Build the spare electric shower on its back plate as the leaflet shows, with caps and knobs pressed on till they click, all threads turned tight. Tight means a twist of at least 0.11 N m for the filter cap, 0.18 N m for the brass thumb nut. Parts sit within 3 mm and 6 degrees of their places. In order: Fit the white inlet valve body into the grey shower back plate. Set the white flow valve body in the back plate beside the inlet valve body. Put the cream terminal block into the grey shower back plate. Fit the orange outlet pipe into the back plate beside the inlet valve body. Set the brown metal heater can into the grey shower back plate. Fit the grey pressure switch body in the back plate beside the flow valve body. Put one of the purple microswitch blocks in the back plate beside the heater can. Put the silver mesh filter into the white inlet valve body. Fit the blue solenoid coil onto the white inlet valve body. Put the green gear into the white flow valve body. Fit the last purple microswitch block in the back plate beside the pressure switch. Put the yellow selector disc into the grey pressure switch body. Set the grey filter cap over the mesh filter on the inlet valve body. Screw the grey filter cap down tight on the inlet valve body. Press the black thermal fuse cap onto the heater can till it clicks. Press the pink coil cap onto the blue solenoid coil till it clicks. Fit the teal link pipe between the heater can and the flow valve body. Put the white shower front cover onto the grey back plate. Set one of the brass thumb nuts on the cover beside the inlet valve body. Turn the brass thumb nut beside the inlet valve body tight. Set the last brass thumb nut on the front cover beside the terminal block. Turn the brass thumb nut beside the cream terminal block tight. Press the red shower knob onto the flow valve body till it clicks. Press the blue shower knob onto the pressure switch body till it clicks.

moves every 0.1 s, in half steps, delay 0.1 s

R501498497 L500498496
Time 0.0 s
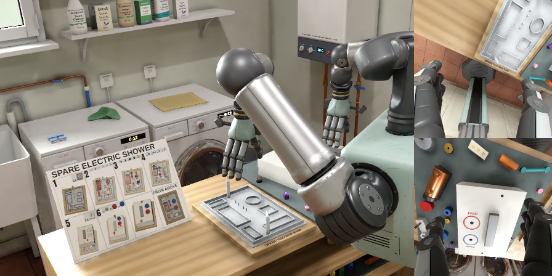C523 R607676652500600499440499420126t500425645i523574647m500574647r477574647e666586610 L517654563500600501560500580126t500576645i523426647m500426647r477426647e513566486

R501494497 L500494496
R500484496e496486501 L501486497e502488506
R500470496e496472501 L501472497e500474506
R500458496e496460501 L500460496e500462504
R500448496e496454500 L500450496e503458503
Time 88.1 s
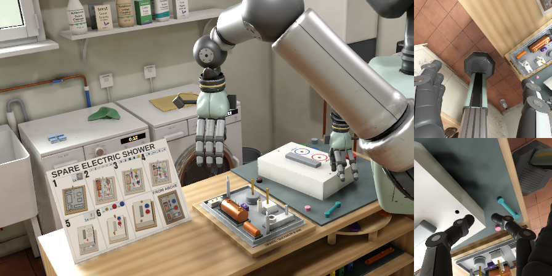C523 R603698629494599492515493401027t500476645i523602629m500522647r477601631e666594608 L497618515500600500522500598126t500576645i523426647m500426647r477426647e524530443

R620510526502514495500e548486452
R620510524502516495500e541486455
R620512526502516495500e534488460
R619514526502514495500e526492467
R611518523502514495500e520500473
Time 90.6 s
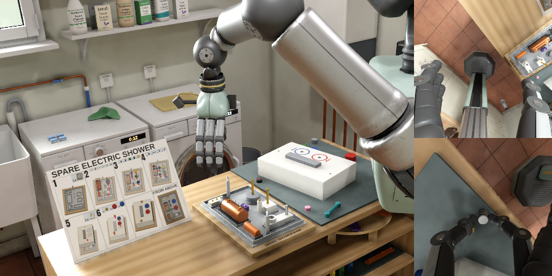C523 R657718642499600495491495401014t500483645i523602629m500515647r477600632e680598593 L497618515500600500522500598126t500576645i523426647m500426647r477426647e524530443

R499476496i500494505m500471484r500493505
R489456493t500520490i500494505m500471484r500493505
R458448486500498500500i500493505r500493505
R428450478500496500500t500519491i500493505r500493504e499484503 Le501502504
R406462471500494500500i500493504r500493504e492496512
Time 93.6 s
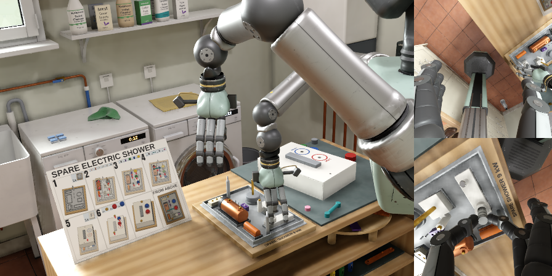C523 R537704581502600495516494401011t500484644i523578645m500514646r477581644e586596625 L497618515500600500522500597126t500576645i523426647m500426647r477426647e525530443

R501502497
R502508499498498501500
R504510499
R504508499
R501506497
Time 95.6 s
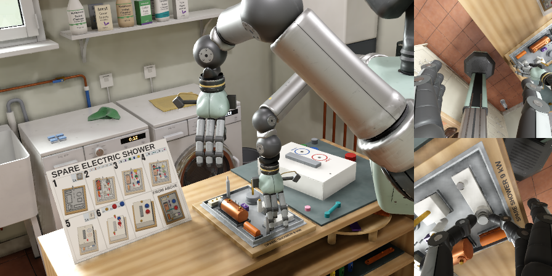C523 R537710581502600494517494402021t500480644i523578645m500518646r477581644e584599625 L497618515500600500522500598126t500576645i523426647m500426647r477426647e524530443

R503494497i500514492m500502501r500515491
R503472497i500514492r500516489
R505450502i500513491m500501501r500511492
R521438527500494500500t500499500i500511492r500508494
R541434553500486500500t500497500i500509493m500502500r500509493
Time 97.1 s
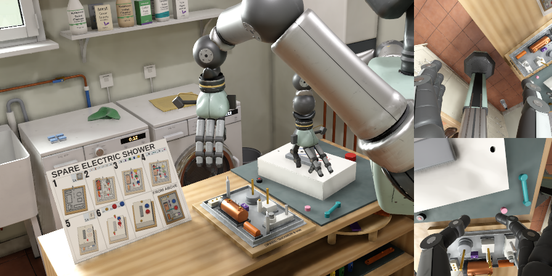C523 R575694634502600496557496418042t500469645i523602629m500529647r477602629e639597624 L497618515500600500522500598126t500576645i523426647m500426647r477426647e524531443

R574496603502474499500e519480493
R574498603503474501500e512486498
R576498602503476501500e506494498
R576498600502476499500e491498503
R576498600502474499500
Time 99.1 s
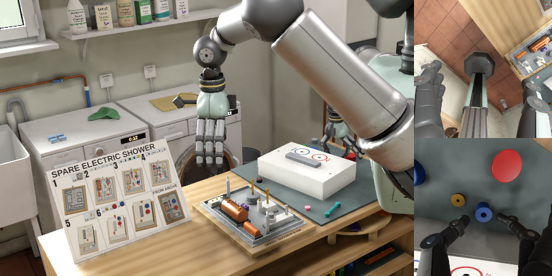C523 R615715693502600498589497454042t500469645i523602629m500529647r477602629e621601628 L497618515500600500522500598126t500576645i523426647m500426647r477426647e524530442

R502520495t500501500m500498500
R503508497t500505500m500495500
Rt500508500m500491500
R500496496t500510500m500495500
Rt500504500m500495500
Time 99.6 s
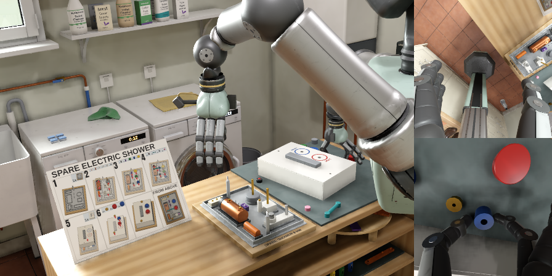C523 R616720693502600498589497454032t500474645i523602629m500523647r477602629e619604628 L497618515500600500522500598126t500576645i523426647m500426647r477426647e524530442

Rt500504500m500496500
Rt500503499i500500501m500493498
Rt500511496i500496503m500481493r500496503
Rt500518493i500494505m500471487r500494505
Rt500520492i500494505m500470486r500494505
R501492497t500521492i500494505m500470486r500494505
R503472497i500494505r500494505
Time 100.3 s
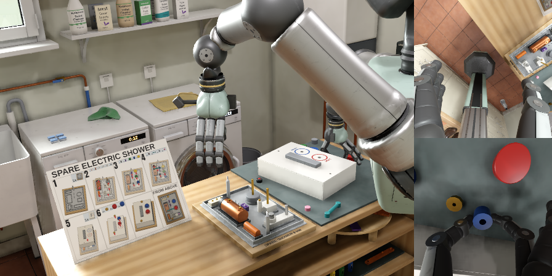C523 R615720693502600498589497454023t500478644i523598633m500519646r477597633e619604628 L497618515500600500522500598126t500576645i523426647m500426647r477426647e524530442

R500446494i500493505r500493504
R496418482500502500500i500493504r500493504
R486404467500504500500i500493504r500493504
R471406438498504501500i500493504r500493504
R454422417497504499500i500493504
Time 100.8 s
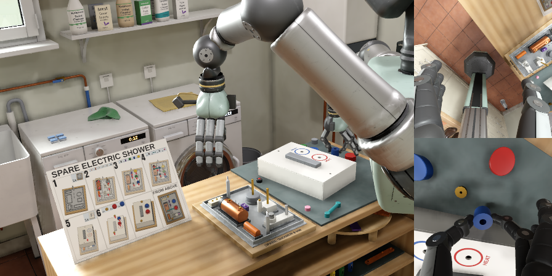C523 R613704691502600499588498452023t500478644i523588640m500519646r477588639e630596626 L497618515500600500522500598126t500576645i523426647m500426647r477426647e524530442

R442450402499506498500i500493504r500494503
R432476393500508500500i500494503r500494503
R431492389498508501500
R430496387498508501500
R434498390498508501500
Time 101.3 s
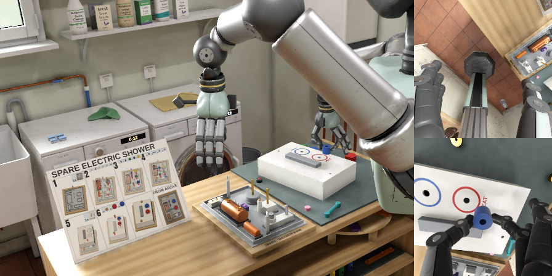C523 R598693665503600499585497448023t500478644i523579645m500519646r477579644e646591621 L497618515500600500522500598126t500576645i523426647m500426647r477426647e524530443

R433498388498508501500e489508506
R433496388498508501500e480512510
R432496391498508501500e467510514
R431496389498508501500
R434496390500508500500
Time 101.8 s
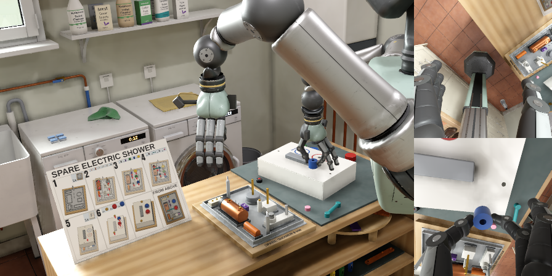C523 R579692635503600498581497441023t500478644i523579645m500519646r477578645e643592622 L497618515500600500522500598126t500576645i523426647m500426647r477426647e524530443

R434496390500508500500
R434496390498508501500
R432498391498508501500
R436504396500508500500
R445510409500508500500
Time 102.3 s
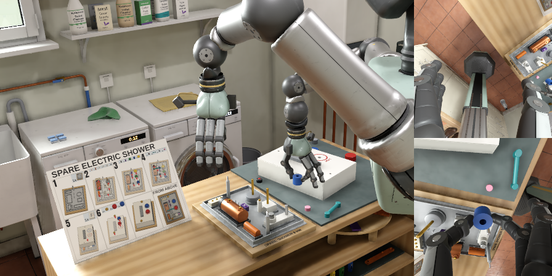C523 R561692606503600498576496436023t500478644i523579645m500519646r477578645e624595628 L497618515500600500522500598126t500576645i523426647m500426647r477426647e524530443

R457518424e412510503
R474528454498504501500
R490530478
R501518491500500500500
hold
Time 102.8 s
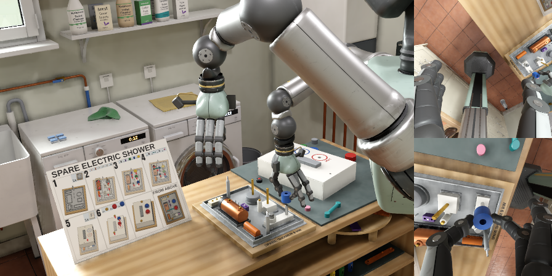C523 R550698590503600497573496432023t500478644i523579645m500519646r477578645e604598628 L497618515500600500522500597126t500576645i523426647m500426647r477426647e524530443

R501498497
hold
hold
hold
R502504499
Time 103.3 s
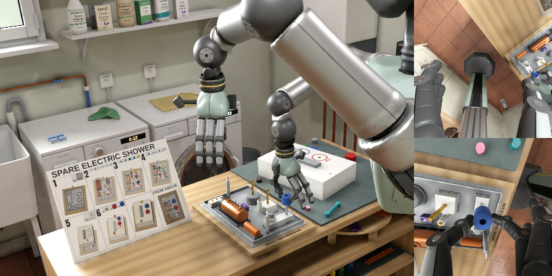C523 R551699589503600497574496432023t500478644i523579645m500519646r477578645e604599628 L497618515500600500522500597126t500576645i523426647m500426647r477426647e524530443

R503508501501500502500
R502510499
R503508497
R503506497
R501504497
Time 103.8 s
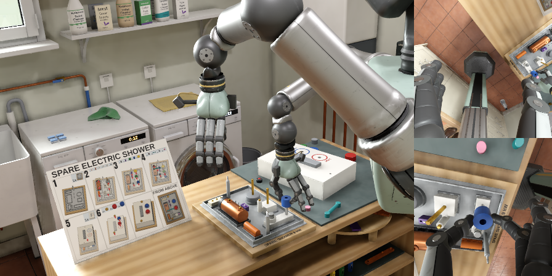C523 R551702589503600498574496432023t500478644i523579645m500519646r477578645e604599628 L497618515500600500522500598126t500576645i523426647m500426647r477426647e524530443

R501502497
hold
hold
hold
R501506497
R500516496
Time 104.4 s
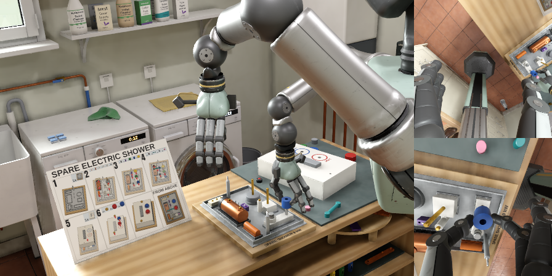C523 R551703589503600498574496432023t500478644i523579645m500519646r477578645e604600628 L497618515500600500522500598126t500576645i523426647m500426647r477426647e524530443

R500524496
R501528497500502500500
R502524499
R504516499t500516494i500499500m500477490
R503506497t500505499m500492498
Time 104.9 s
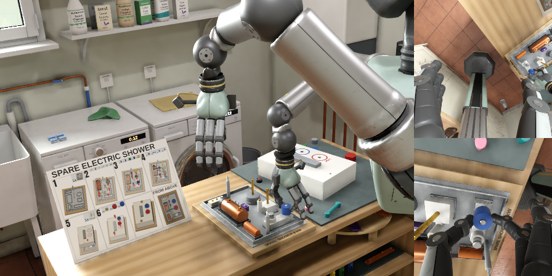C523 R550709589503600497573496432023t500478644i523579645m500519646r477578645e602602628 L497618515500600500522500598126t500576645i523426647m500426647r477426647e524530443

Rt500499500i500501500m500500501
Ri500501500m500501500
Rt500499500
Rm500500499
Rt500497500m500502500
Rt500493500i500508496m500507500r500508496
R501498497t500492500i500514492m500508500r500514493
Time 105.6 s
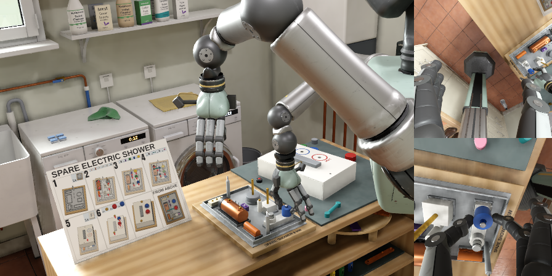C523 R551710589503600497573496432028t500476645i523579645m500522647r477578645e601602628 L497618515500600500522500598126t500576645i523426647m500426647r477426647e524530443

Rt500495500i500514492m500505500r500514492
Rt500498500i500513491r500513491
Ri500511492r500511492
R501494497i500509493r500509493
R501474497r500506495
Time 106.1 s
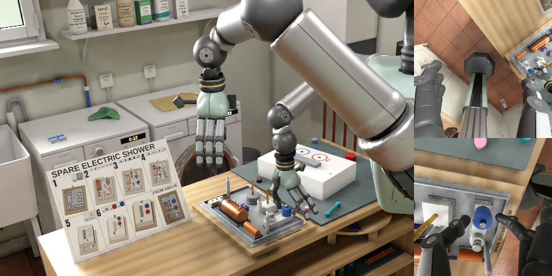C523 R551710589503600497573496432041t500469645i523595636m500529647r477594636e601602628 L497618515500600500522500598126t500576645i523426647m500426647r477426647e524530443

R505452502500502500500
R523442528500512500500r500503497
R544442556500526500500t500498500i500501499m500502500
R562456580500538500500
R571472593502544499500
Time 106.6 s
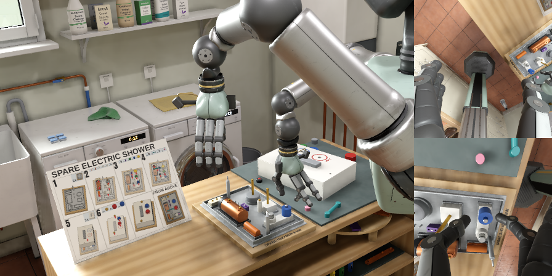C523 R553701594502600497569496427041t500469645i523602630m500529647r477599632e613597629 L497618515500600500522500598126t500576645i523426647m500426647r477426647e524530443

R572482597502546499500
R570486598502548499500i500502498e588486478
R571486599502548499500e581492476
R572484597502546499500e568496477
R575484598502546499500e557496475
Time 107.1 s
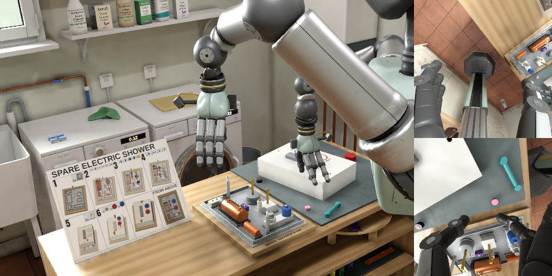C523 R574694623501600497528497404045t500468645i523601630m500530647r477600632e640592623 L497618515500600500522500598126t500576645i523426647m500426647r477426647e525531443

R573486599503546501500
R573486599502546499500
R572486597502546499500e518480491
R573486599504548499500
R573484599504548499500
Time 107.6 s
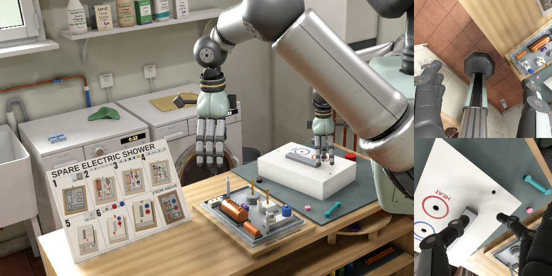C523 R593690651500600498484498401045t500468645i523601631m500530647r477600632e652590618 L497618515500600500522500598126t500576645i523426647m500426647r477426647e524530443

R570484598502546499500e488488507
R574484601503546501500
R572490595502544499500
R565494589502542499500
R552510570502534499500
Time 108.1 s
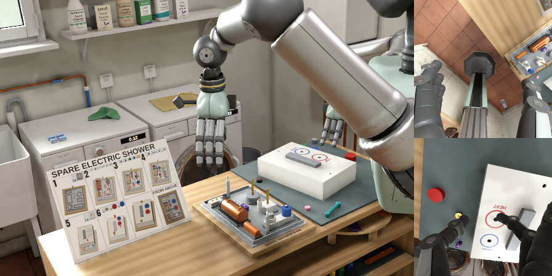C523 R613687678499600498444498417045t500468645i523601631m500530647r477600632e648587620 L497618515500600500522500598126t500576645i523426647m500426647r477426647e524530443

R537524548502524499500
R520518525502512499500
hold
hold
R504496494
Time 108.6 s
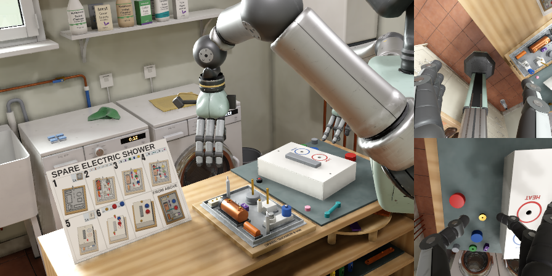C523 R620691691499600499429499430045t500468645i523601631m500530647r477600632e639590624 L497618515500600500522500598126t500576645i523426647m500426647r477426647e524530442

hold
R501498497
B499499502
B494494506
B487487512
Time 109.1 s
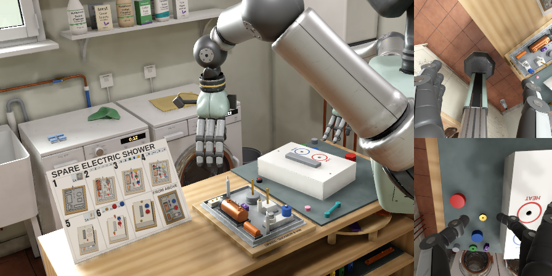C523 R621691691500600499429499429045t500468645i523601631m500530647r477600632e639590624 L497618515500600500522500598126t500576645i523426647m500426647r477426647e524530442

B480481518
B475475524
B469469530
B464463535
B460459539
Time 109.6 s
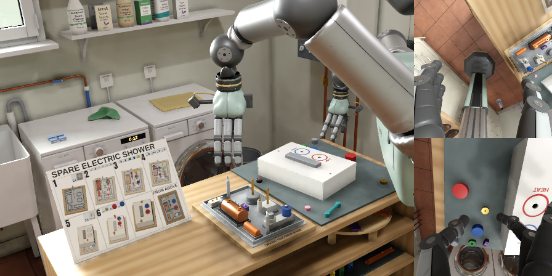C523 R618691699499600499435499424045t500468645i523601631m500530647r477600632e641590634 L509618514500600500515500599126t500576645i523426647m500426647r477426647e541530445

B457455542
B455453545
B453451547
B453451547
B452450547
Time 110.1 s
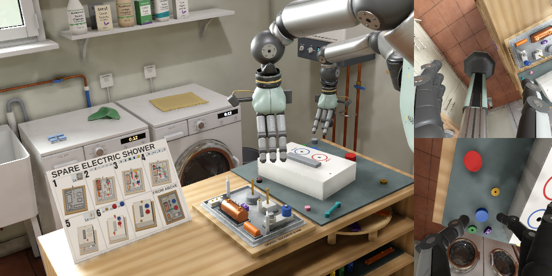C523 R610691717500600499448499415045t500468645i523601631m500530647r477600632e644590656 L532618517500600500498500600126t500576645i523426647m500426647r477426647e575530453

B454451546
B455452545
B457455543
B460459540
B465465534
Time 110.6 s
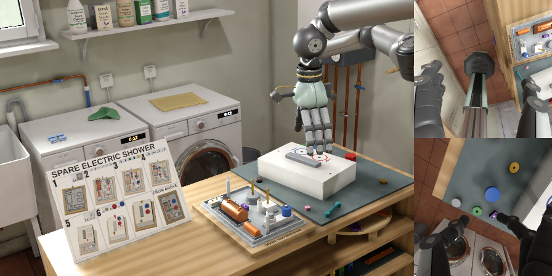C523 R599691734500600499463499407045t500468645i523601631m500530647r477600632e642590680 L556618523500600500481500598126t500576645i523426647m500426647r477426647e610530468

B470469529
B475475524
B482482518
B487488513
B494494506
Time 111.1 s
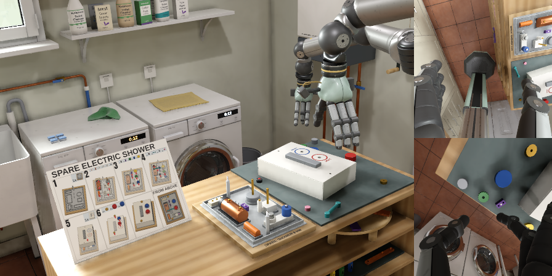C523 R591691744500600499473499404045t500468645i523601631m500530647r477600632e640590694 L571618530499600500471500596126t500576645i523426647m500426647r477426647e629530480

hold
hold
hold
hold
hold
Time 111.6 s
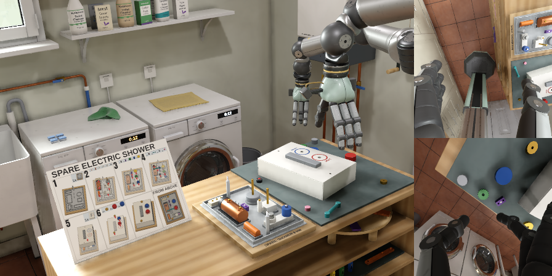C523 R589691743500600499474499403045t500468645i523601631m500530647r477600632e639590696 L571619529500600500470500595126t500576645i523426647m500426647r477426647e631530481

hold
hold
hold
hold
R503486497500492500500
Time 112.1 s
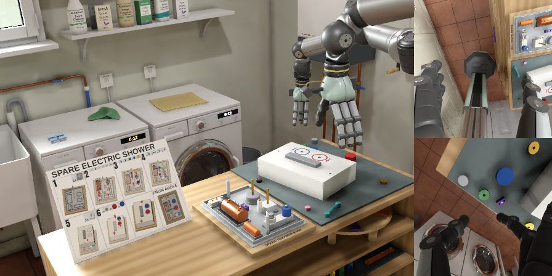C523 R590691744500600499474499403045t500468645i523601631m500530647r477600632e639590696 L572618530499600500470500595126t500576645i523426647m500426647r477426647e631530481

R504480499500482500500
R504490499500470500500
R505502496500460500500
R502512495500452500500
R503518497501446502500
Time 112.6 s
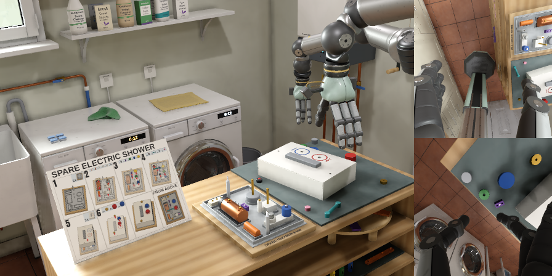C523 R590689744500600499491499400045t500468645i523601631m500530647r477600632e639589696 L572618530500600500470500595126t500576645i523426647m500426647r477426647e631530481

R503522497501440502500
R505524496500436500500
R505528496500434500500
R505530496500432500500
R505530496500434500500
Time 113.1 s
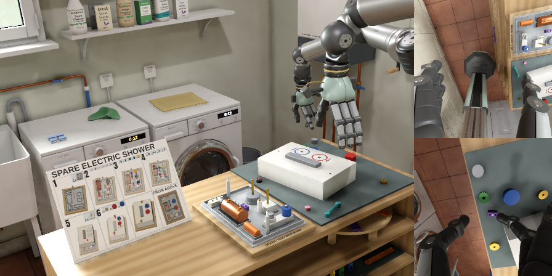C523 R590696743501600499550499413045t500468645i523601631m500530647r477600632e637589695 L572618530500600500470500595126t500576645i523426647m500426647r477426647e631530481

R502532495500434500500
R503532497501440502500
R505532496501444502500
R505532496500452500500
R503536497500458500500
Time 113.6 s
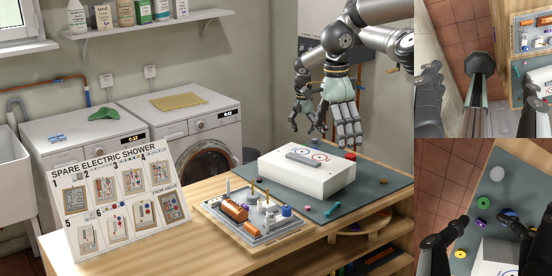C523 R590705743501600499587499452045t500468645i523601631m500530647r477600632e634591694 L571618530500600500470500595126t500576645i523426647m500426647r477426647e631530481

R501536497500472500500
R502532499500484500500
R503520497501494502500
R504504499
hold
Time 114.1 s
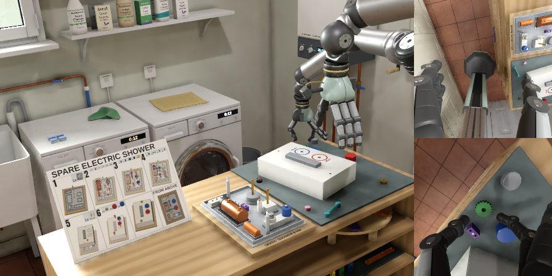C523 R590715742501600499598499479045t500468645i523601631m500530647r477600632e629595693 L571618530500600500470500595126t500576645i523426647m500426647r477426647e631530481

R503496497500500500500
L504498499
R502500499
R502516499
R502534499
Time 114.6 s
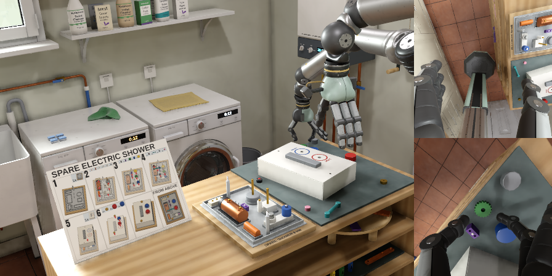C523 R591715742501600499598499479045t500468645i523601631m500530647r477600632e629595693 L572618530500600500470500595126t500576645i523426647m500426647r477426647e631530481

R504534499
R504522499t500501500i500502498m500498500r500503497
R504508499t500505500m500495500
Rt500508500m500491500
Rt500510500i500502498m500495500
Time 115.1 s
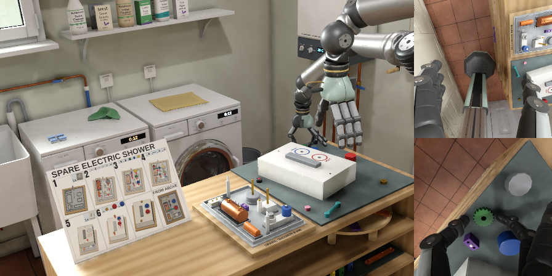C523 R591722743501600499598499478042t500469645i523601631m500529647r477600632e625600692 L571618530500600500470500595126t500576645i523426647m500426647r477426647e631530481

Rt500505500m500495500
Rt500505500m500496500
Rt500501500i500502498m500495499r500503497
Rt500504499i500499500m500490497r500500499
R502494499t500505498i500495504m500489496r500496503
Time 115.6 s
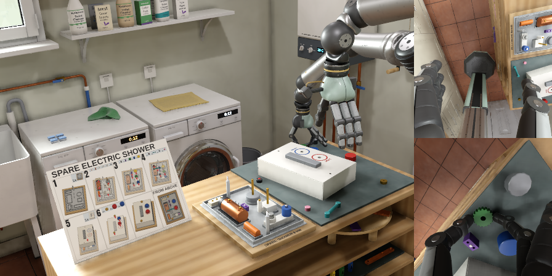C523 R591722743501600499598499478030t500475645i523600632m500523647r477599632e626600692 L572618530500600500470500595126t500576645i523426647m500426647r477426647e631530481

R502474499t500507498i500494505m500488497r500494504
R502450493i500495504m500490497r500495504
R498426477500494500500i500496503r500498502
R490412457498486501500e549456516
R478418429498476501500i500497502r500499500e549464512
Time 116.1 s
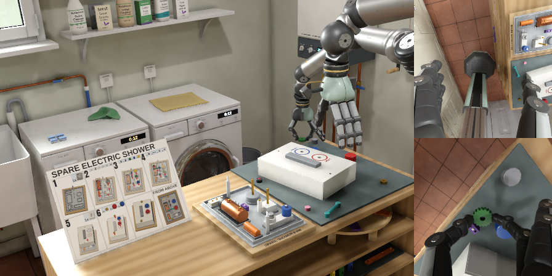C523 R590713741501600499598499480029t500475645i523592638m500522646r477590640e631593694 L571618530500600500470500595126t500576645i523426647m500426647r477426647e631530481

R467438406499468498500e534476506
R460460391499462498500r500497502
R458478388500460500500i500499500r500495503
R456482386500460500500
R456484382500460500500i500498501r500497501
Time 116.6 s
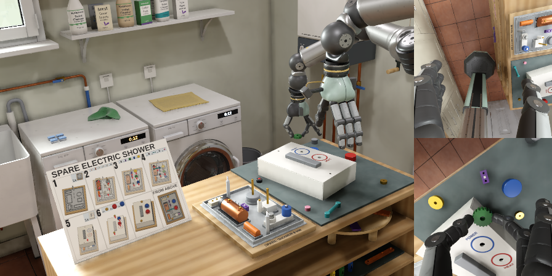C523 R580698716501600500599499510029t500475645i523588640m500522646r477587641e640586696 L572618530500600500470500595126t500576645i523426647m500426647r477426647e631530481

R457484384498460501500i500495503r500498501
R459484385498460501500i500494503r500497501
R456482382498460501500i500496502r500496502
R456482382500460500500i500497501
R458484386500462500500i500497501r500497501
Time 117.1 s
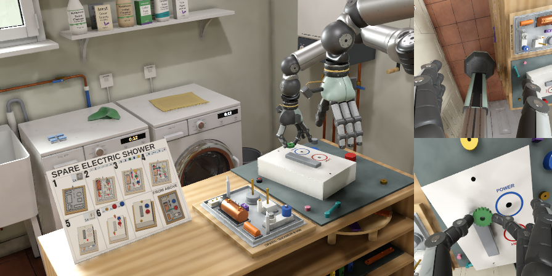C523 R568694684500600499588500547028t500475645i523582643m500522646r477582644e633588694 L572618530500600500470500595126t500576645i523426647m500426647r477426647e631530481

R457484384500460500500
R457484384500460500500i500497501r500498501
R457484384500460500500
R459482383500460500500
R457482384500460500500e417522450
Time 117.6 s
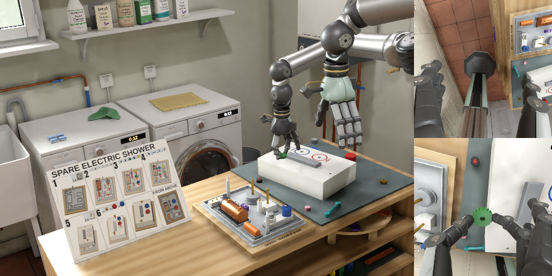C523 R555690650501600500561500579028t500475645i523578645m500522646r477578645e616597688 L572618530500600500470500595126t500576645i523426647m500426647r477426647e631530481

R457484384500460500500e411508439
R454482383500460500500e413496432
R460488387500462500500e415484425
R461494389500462500500e419470419
R465506406501468502500e434470424
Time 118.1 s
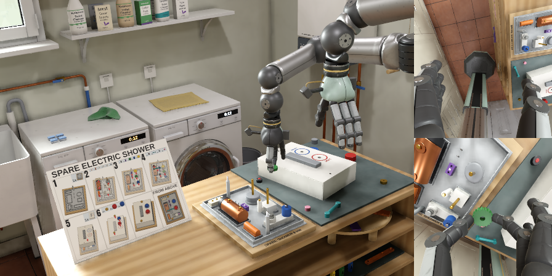C523 R544687621501600500531500595028t500475645i523578645m500522646r477578645e593599671 L571618530500600500470500595126t500576645i523426647m500426647r477426647e631530481

R475520426501474502500e450476433
R488530457500484500500e465488453
R496532482e479496472
R500520496498498501500e491500488
hold
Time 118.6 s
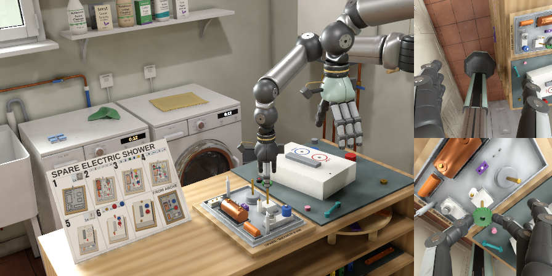C523 R537693605501600501512499599028t500475645i523578645m500522646r477578645e581593656 L572618530500600500470500595126t500576645i523426647m500426647r477426647e631530482

hold
R504498499
hold
R504506499498504501500
R504514500496506501500
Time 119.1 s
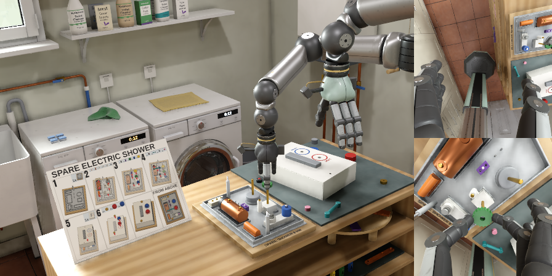C523 R537694605501600500511500599028t500475645i523578645m500522646r477578645e581593656 L572618530500600500470500595126t500576645i523426647m500426647r477426647e631530481

R504514500
R504508500
R504506499
R504504499
R501502497
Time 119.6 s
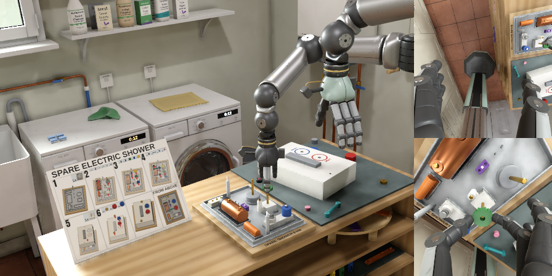C523 R537697605500600499514501599028t500475645i523578645m500522646r477578645e582595657 L572618530500600500470500595126t500576645i523426647m500426647r477426647e631530482

hold
hold
hold
R504504500498502501500
R504514500
